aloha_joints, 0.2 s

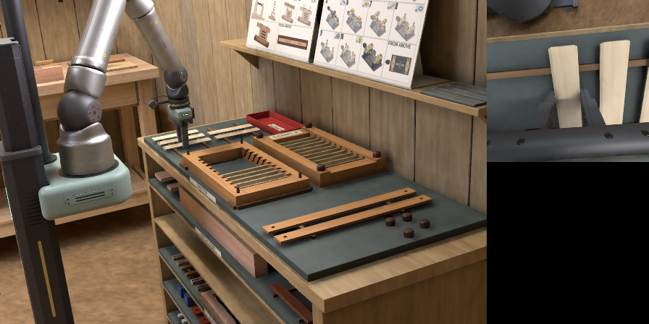R joints -36 29 -4 124 5 27 28, 391 224 37, 0 1 -100, 0 100 1, 33. Torso joints 480. Base. Camera -214 -1687 640, 37 87 -33, 91 -42 -8
[-0.629, 0.508, -0.073, 2.162, 0.086, 0.468, 0.489, 0.30, 0.480, 0.000, 0.000, 0.000]

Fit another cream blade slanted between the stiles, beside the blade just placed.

[-0.643, 0.466, -0.089, 2.160, 0.072, 0.516, 0.502, 0.00, 0.480, 0.000, 0.000, 0.000]
